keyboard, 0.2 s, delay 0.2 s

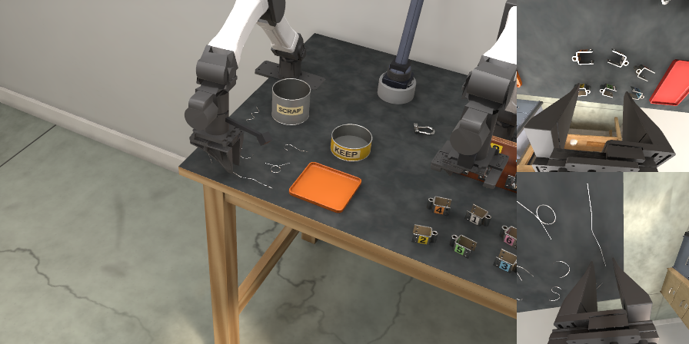R -57 1008 1177, -2 100 -6, -43 -6 -90, 32. L 442 907 1023, 0 100 -6, 85 -3 -52, 75. Camera 1038, 0 66 75, 100 0 0

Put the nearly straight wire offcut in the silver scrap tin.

R> f5 s1 q1
